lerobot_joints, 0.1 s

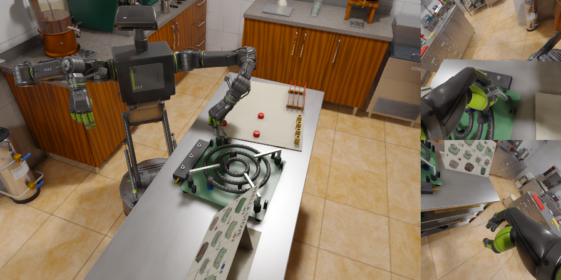R joints 129 67 -96 115 89 -86 49, 440 -282 1167, 0 0 -100, 100 0 0, 24, tips 15 28 125, 23 66 125, 6 66 125, -10 40 66, -22 39 59. L joints 113 56 -106 91 129 -77 -55, 457 245 1053, -6 10 -99, -5 99 11, 6, tips 16 -36 124, 24 -57 125, 7 -57 125, -10 -43 56, -22 -42 50. Torso joints 409. Base. Camera 1520 -183 1948, -71 26 -65, 32 95 3
{"right_j1.pos": 128.9, "right_j2.pos": 66.7, "right_j3.pos": -96.3, "right_j4.pos": 115.3, "right_j5.pos": 88.6, "right_j6.pos": -85.5, "right_j7.pos": 48.7, "right_grip.pos": 25, "right_thumb_x.pos": 15.2, "right_thumb_y.pos": 27.5, "right_thumb_z.pos": 124.6, "right_index_x.pos": 23.4, "right_index_y.pos": 66.1, "right_index_z.pos": 125.0, "right_middle_x.pos": 6.3, "right_middle_y.pos": 66.1, "right_middle_z.pos": 125.1, "right_ring_x.pos": -9.7, "right_ring_y.pos": 40.2, "right_ring_z.pos": 65.7, "right_little_x.pos": -21.6, "right_little_y.pos": 39.3, "right_little_z.pos": 59.4, "left_j1.pos": 113.0, "left_j2.pos": 56.1, "left_j3.pos": -106.0, "left_j4.pos": 90.5, "left_j5.pos": 129.4, "left_j6.pos": -77.2, "left_j7.pos": -55.3, "left_grip.pos": 7, "left_thumb_x.pos": 15.6, "left_thumb_y.pos": -35.8, "left_thumb_z.pos": 123.9, "left_index_x.pos": 24.2, "left_index_y.pos": -57.0, "left_index_z.pos": 125.1, "left_middle_x.pos": 7.5, "left_middle_y.pos": -57.4, "left_middle_z.pos": 125.4, "left_ring_x.pos": -9.9, "left_ring_y.pos": -43.3, "left_ring_z.pos": 56.0, "left_little_x.pos": -21.8, "left_little_y.pos": -41.9, "left_little_z.pos": 50.5, "t1.pos": 409.4, "forward.pos": 0.0, "left.pos": 0.0, "turn_left.pos": 0.0}

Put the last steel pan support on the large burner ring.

{"right_j1.pos": 128.9, "right_j2.pos": 66.7, "right_j3.pos": -96.3, "right_j4.pos": 115.3, "right_j5.pos": 88.6, "right_j6.pos": -85.5, "right_j7.pos": 48.7, "right_grip.pos": 25, "right_thumb_x.pos": 14.5, "right_thumb_y.pos": 27.2, "right_thumb_z.pos": 124.7, "right_index_x.pos": 23.4, "right_index_y.pos": 66.2, "right_index_z.pos": 124.9, "right_middle_x.pos": 6.3, "right_middle_y.pos": 66.1, "right_middle_z.pos": 125.1, "right_ring_x.pos": -9.7, "right_ring_y.pos": 40.2, "right_ring_z.pos": 65.8, "right_little_x.pos": -21.4, "right_little_y.pos": 39.3, "right_little_z.pos": 59.4, "left_j1.pos": 113.0, "left_j2.pos": 56.3, "left_j3.pos": -105.9, "left_j4.pos": 91.2, "left_j5.pos": 129.4, "left_j6.pos": -77.0, "left_j7.pos": -54.8, "left_grip.pos": 0, "left_thumb_x.pos": 18.5, "left_thumb_y.pos": -57.7, "left_thumb_z.pos": 115.0, "left_index_x.pos": 21.7, "left_index_y.pos": -45.8, "left_index_z.pos": 120.8, "left_middle_x.pos": 5.4, "left_middle_y.pos": -46.1, "left_middle_z.pos": 119.5, "left_ring_x.pos": -10.1, "left_ring_y.pos": -42.7, "left_ring_z.pos": 55.7, "left_little_x.pos": -21.4, "left_little_y.pos": -41.9, "left_little_z.pos": 50.4, "t1.pos": 409.4, "forward.pos": -0.1, "left.pos": 0.0, "turn_left.pos": 0.0}
